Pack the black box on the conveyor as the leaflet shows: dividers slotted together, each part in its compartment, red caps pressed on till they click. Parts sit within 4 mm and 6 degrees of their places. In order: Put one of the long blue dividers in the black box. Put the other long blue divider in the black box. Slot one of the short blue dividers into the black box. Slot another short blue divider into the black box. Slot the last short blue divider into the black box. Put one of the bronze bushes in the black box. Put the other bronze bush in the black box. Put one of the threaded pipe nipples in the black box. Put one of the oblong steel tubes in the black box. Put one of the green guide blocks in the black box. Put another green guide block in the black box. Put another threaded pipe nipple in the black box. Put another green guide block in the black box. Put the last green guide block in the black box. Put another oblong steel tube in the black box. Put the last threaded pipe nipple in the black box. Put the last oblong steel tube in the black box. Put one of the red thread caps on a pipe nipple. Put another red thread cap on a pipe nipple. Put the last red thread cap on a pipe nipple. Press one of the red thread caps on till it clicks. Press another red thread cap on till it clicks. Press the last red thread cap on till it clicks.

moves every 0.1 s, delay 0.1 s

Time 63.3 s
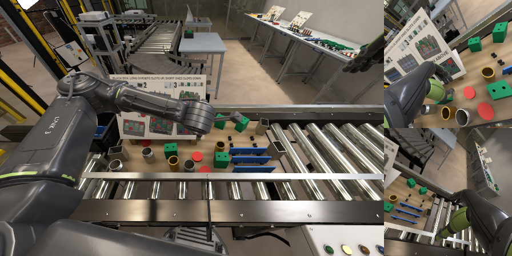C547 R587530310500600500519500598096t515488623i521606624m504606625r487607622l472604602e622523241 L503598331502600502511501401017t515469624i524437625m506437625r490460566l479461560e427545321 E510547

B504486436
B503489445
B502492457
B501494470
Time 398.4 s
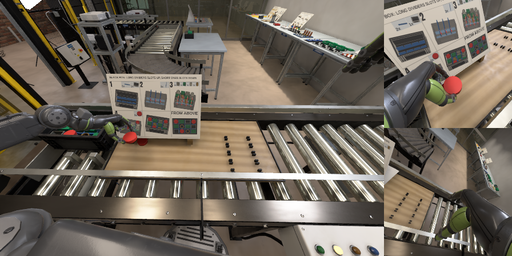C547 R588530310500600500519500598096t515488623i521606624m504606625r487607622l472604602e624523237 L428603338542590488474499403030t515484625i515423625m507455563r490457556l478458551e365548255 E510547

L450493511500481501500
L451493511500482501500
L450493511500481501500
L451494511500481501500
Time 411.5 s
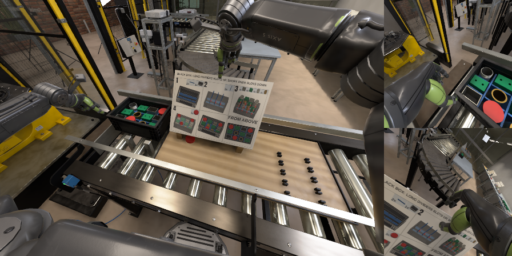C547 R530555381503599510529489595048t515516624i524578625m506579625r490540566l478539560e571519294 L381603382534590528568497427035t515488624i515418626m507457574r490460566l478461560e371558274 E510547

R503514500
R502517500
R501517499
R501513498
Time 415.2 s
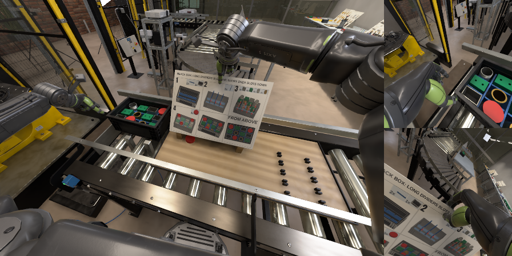C547 R531565382503599510529490595000t515540623i522556624m509553626r491540559l479540554e574523295 L381603382534590528568497427035t515488624i515418626m507457574r490460566l478461560e371558273 E510547

R501498498l500500498
R501497497
Rr500501499
R502498498l500501499
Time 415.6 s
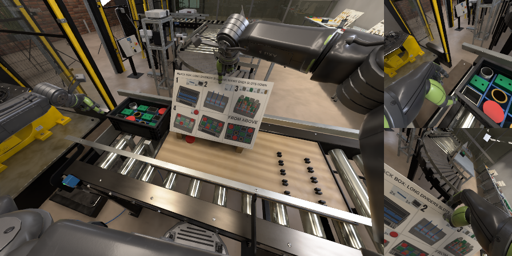C547 R531565381503599510529490595000t515540623i523556624m506553626r490541558l479540552e574523295 L381603382534590528568497427035t515488624i515418626m507457574r490460566l478461560e371558273 E510547

hold
Rr500501499
R501498498
R500497495
R498494489r499502499l500501499
R497491484
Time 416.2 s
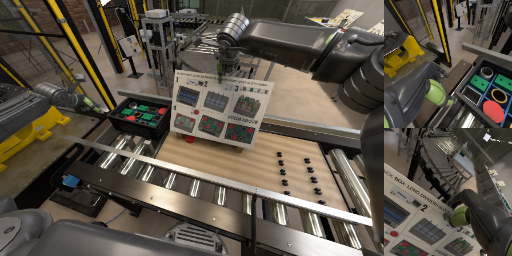C547 R531564381503599510529490595000t515540623i523556624m506553626r490542556l478541551e574523294 L381603382534590528568497427035t515488624i515418626m507457574r490460566l478461560e371558273 E510547

R496489480
R494488477
R494488475e502486493
R493487474
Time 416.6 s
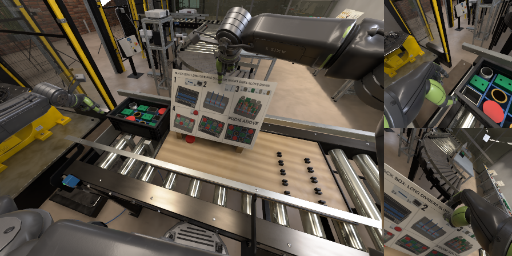C547 R528561373503599510529489595000t515540623i523555624m506553625r490543556l478542551e577519292 L381603382534590528568497427035t515488624i515418626m507457574r490460566l478461560e371558273 E510547

R494485474
R495482477i499493497
R497475483
R498469490
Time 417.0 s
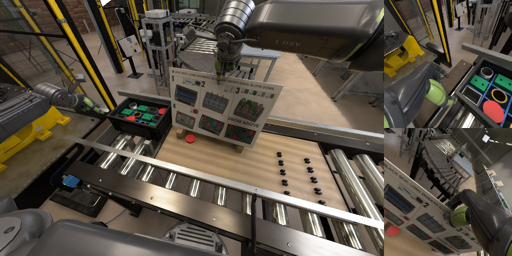C547 R525555363503599511529489595000t515540623i523554624m506552624r490543556l478542551e579513288 L381603382534590528568497427035t515488624i515418626m507457574r490460566l478461560e371558273 E510547

R502467495
R510470496m499488494
R521477495
R534486492
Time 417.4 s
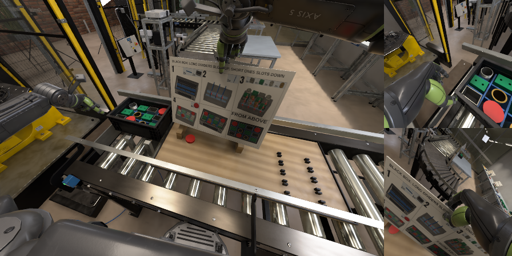C547 R526543361503599510529489595000t516540623i523555624m506551624r490543556l478542551e579509285 L381603382534590528568497427035t515488624i515418626m507457574r490460566l478461560e371558274 E510547

R543493490
R548497489t501524489m498487492
R549498488
R548498488
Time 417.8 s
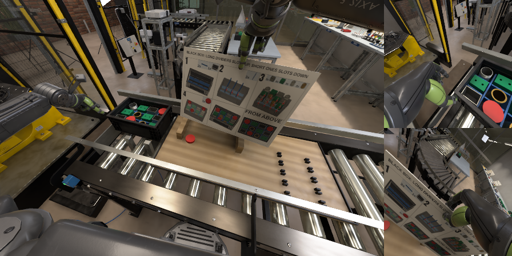C547 R542540357503599511529489595000t516541623i523555624m506552625r490543556l478542551e591509278 L381603382534590528568497427035t515488624i515418626m507457574r490460566l478461560e371558274 E510547

R548497489m501489494
R548497489
R549498489e526508477
R549498488
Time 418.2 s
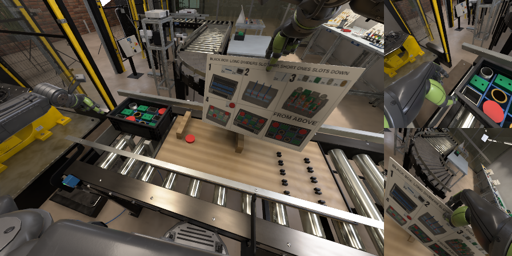C547 R560540353503599510529489595000t516541623i523556624m503551624r490543556l478542551e605514269 L380603382534590528568497427035t515488624i515418626m507457574r490460566l478461560e370558274 E510547

R549498488
R549498488
R549498489500501499500t500523489i498491496m501488493
R550498489
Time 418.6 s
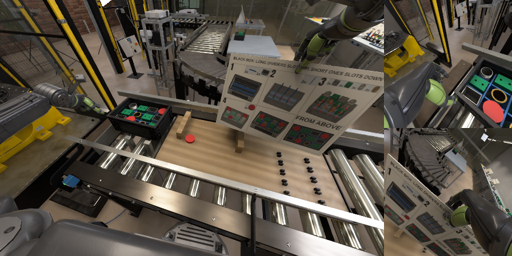C547 R583540348502599510528490595000t516541623i523556624m504551625r490543556l478542551e615519258 L380603382534590528568497427035t515488624i515418626m507457574r490460566l478461560e370558274 E510547

R549498489
R548498489
R549498488
R549498488e509508483
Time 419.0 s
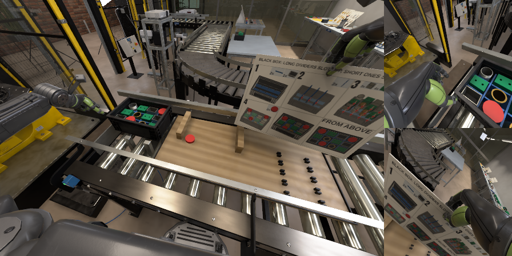C547 R601540344503599510529490595000t515541623i523556624m504551625r490543556l478542551e622525250 L380603382534590528568497427035t515488624i515418626m507457574r490460566l478461560e370558274 E510547

R548498488e507507485
R546497489e506508489
R539498491e504506492
R528498493
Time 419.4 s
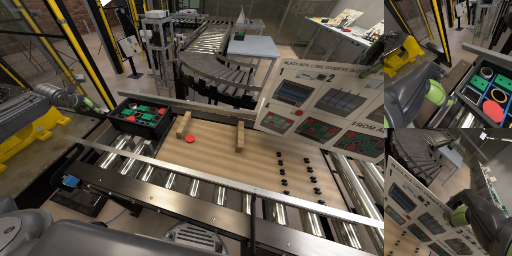C547 R621540339503599510529490595000t515541623i523556624m504551625r490543556l478542551e625529244 L380603382534590528568497427035t515488624i515418626m507457574r490460566l478461560e370558274 E510547

R516498495
Rt499523489i499490496
hold
R499498499
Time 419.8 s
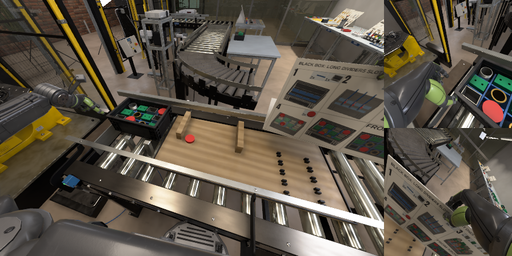C547 R632540337503599510529490595000t515541623i523555624m504551625r490543556l478542551e625530242 L380603382534590528568497427035t515488624i515418626m507457574r490460566l478461560e370558274 E510547

hold
L503498498500501501500t500506500i500495500
L509498498499503502500
L520498497498506504500
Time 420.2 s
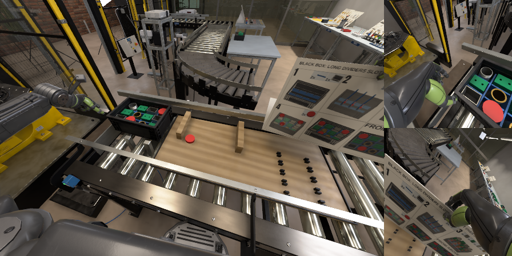C547 R632540337503599510529490595000t515541623i523555624m504551625r490543556l478542551e626530242 L381603382533590528568497427036t515488624i515418626m507457574r490460566l478461560e370558274 E510547

L532498495496509506500
L541498494495512508500
L546498494494514510500
L547498494494515510500
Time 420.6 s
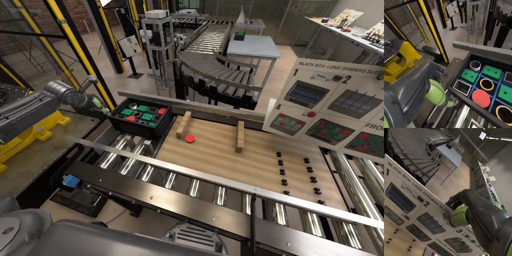C547 R632540337503599510529490595000t515541623i523555624m504551625r490543556l478542551e626530242 L393603380528594519558499419043t515493624i515414626m507457574r490460566l478461560e371559277 E510547

L548498494494515510500
L547498493495514510500
Rt498523489 L548499492495514510500
L547499493496514510500e515503524
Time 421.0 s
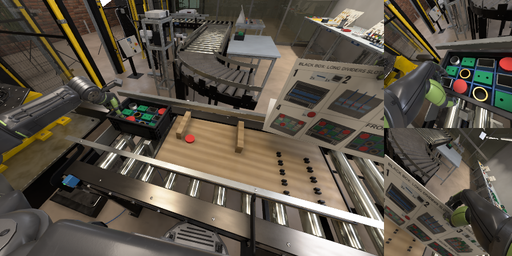C547 R632540337503599510529490595000t515541623i523555624m504551625r490543556l478542551e625530242 L412603377516598506540500408043t515493624i515414626m507457574r490460566l478461560e375562284 E510547

L548499493497515511500
L547498492498515512500
L547499492499514511500
L547499492499514511500
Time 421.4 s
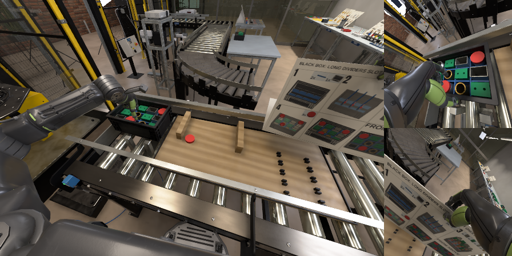C547 R632540337503599510529490595000t515541623i523555624m504552625r490543556l478542551e625530242 L430603374502600500521500402043t515493624i515414626m507457574r490460566l478461560e382563295 E510547

L548499492499514511500
L547499491499514512500
L547498491500515511500e531499526
L547499491501515511500e533497525
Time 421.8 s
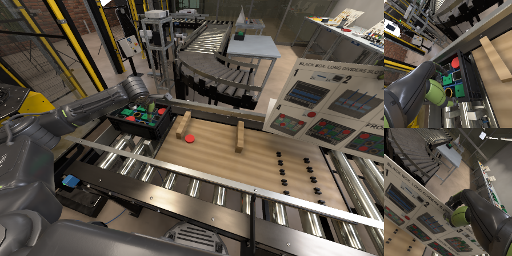C547 R632540337503599510529490595000t515541623i523555624m504552625r490543556l478542551e625530242 L452603370483599501498500400043t515493624i515414626m507457574r490460566l478461560e394566306 E510547

L546499491503514511500
L546500491504514511500
L546500491504514511500
L546500490504514511500
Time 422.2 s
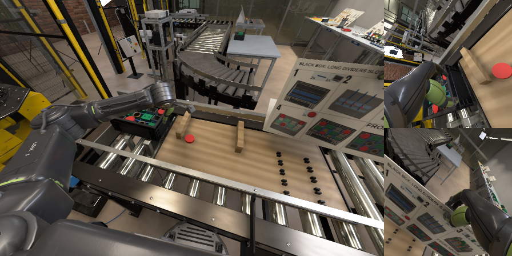C547 R632540337503599510529490595000t515541623i523555624m504552625r490543556l478542551e625530242 L471603367468594509477502403043t515493624i515414626m507457574r490460566l478461560e408565315 E510547

L546499490504515511500e542495516
L542503490504514511500
L535510490504514510500
Rt497523489 L524520490505514509500
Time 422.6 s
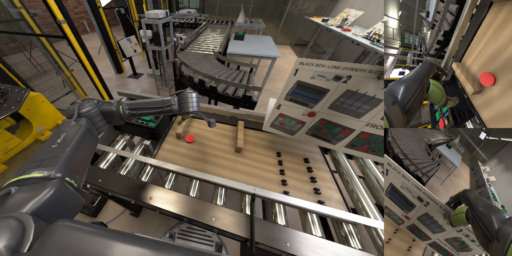C547 R632540337503599510529490595000t515541623i523555624m504552625r490543556l478542551e625530242 L488603364457588521459502409043t515493624i515414626m507457574r490460566l478461560e425564322 E510547

L511532491505512508500
L502542492504509506500
L499546495502506503500e502520496
L499541497501503501500e503518496
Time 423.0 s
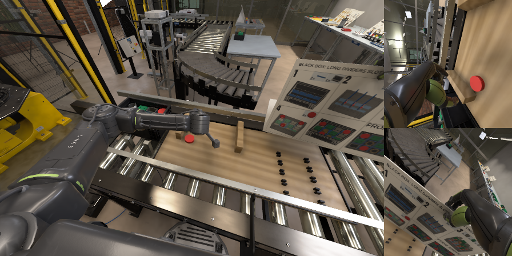C547 R631540337503599510529490595000t514541623i523555624m504552625r490543556l478542551e625530242 L497616360451579536442501419043t515493624i515414626m507457574r490460566l478461560e430570322 E510547

L499529498e503513497
L499517499
L499506499
hold
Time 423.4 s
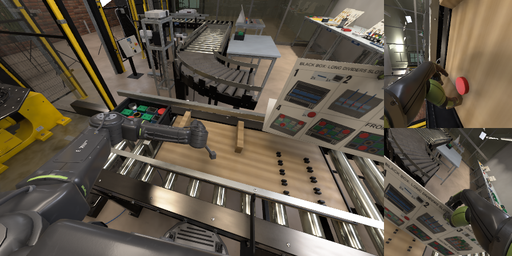C547 R632540337503599510529490595000t514541623i523555624m504552625r490543556l478542551e625530242 L497630360451578538440501420043t515493624i515414626m507457574r490460566l478461560e431576320 E510547

hold
hold
hold
L498499499
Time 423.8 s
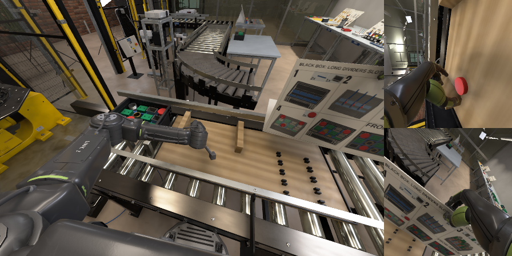C547 R632540337503599510529490595000t514541623i523555624m504552625r490543556l478542551e625530242 L497630360451578538440501420043t515493624i515414626m507457574r490460566l478461560e431576320 E510547

L497499499
L497499499
hold
hold
